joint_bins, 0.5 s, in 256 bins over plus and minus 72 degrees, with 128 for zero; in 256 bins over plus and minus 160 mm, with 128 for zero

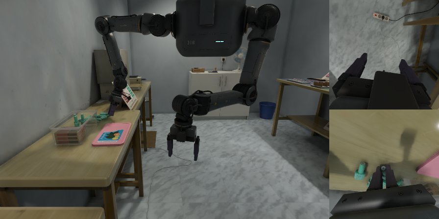R joints -2 99 -104 110 37 -22 116, 53 -598 32, 31 -23 -92, 60 80 0, 14. L joints 8 -6 -38 86 -1 -96 39, 390 -37 14, 0 0 -100, 0 -100 0, 94. Torso joints 441. Base. Camera 1043 107 408, -91 -30 -29, -31 95 -1

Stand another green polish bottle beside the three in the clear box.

124 164 142 149 102 147 125 36 128 128 128 128 128 128 128 255 128 128 128 128
